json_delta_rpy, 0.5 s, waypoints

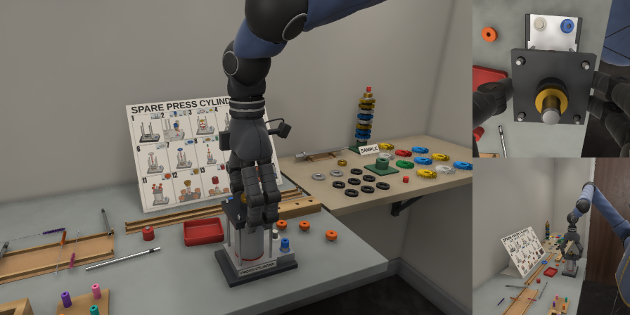R 519 96 934, 0 0 -100, -100 4 0, 78, tips 0 -51 177, 15 50 178, -15 50 178. Base. Camera 56 308 1234, 86 -36 -36, -39 -92 -2

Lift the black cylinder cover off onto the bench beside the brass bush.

{"arm": {"position": {"x": -0.1, "y": -0.5, "z": 34.8}, "grip": 0.41, "thumb": {"thumb_x": 0.0, "thumb_y": 25.6, "thumb_z": -4.9}, "index": {"index_x": 0.0, "index_y": -19.7, "index_z": -2.8}, "middle": {"middle_x": 0.0, "middle_y": -20.7, "middle_z": -2.9}}}
